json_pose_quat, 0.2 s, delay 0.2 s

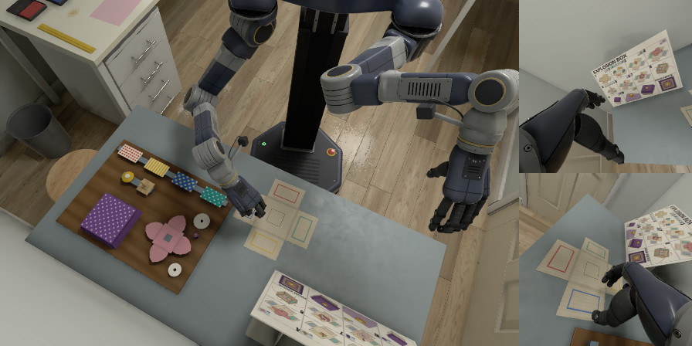R 503 -163 61, 1 1 -100, 51 86 2, 56, tips 15 11 125, 24 82 126, 7 82 126, -10 40 66, -21 39 59. L 556 233 381, 0 0 -100, -100 0 0, 96, tips 15 12 123, 21 -106 124, 4 -106 125, -13 -107 122, -28 -104 102. Base. Camera 854 -92 1020, -43 -5 -90, -14 99 1
{"right": {"position": [0.503, -0.163, 0.061], "rotation": [0.001, 0.267, 0.964, 0.008], "gripper": 0.056, "thumb": [0.015, 0.011, 0.125], "index": [0.024, 0.082, 0.126], "middle": [0.007, 0.082, 0.126], "ring": [-0.010, 0.040, 0.066], "little": [-0.021, 0.039, 0.059]}, "left": {"position": [0.556, 0.233, 0.381], "rotation": [0.000, 0.707, -0.707, -0.001], "gripper": 0.096, "thumb": [0.015, 0.012, 0.123], "index": [0.021, -0.106, 0.124], "middle": [0.004, -0.106, 0.125], "ring": [-0.013, -0.107, 0.122], "little": [-0.028, -0.104, 0.102]}, "base": [0.000, 0.000, 0.000]}

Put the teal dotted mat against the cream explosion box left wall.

{"right": {"position": [0.498, -0.187, 0.071], "rotation": [0.001, 0.405, 0.914, 0.009], "gripper": 0.048, "thumb": [0.015, 0.013, 0.125], "index": [0.024, 0.080, 0.126], "middle": [0.006, 0.078, 0.126], "ring": [-0.011, 0.040, 0.066], "little": [-0.021, 0.038, 0.059]}, "left": {"rotation": [0.001, 0.707, -0.707, -0.001]}}
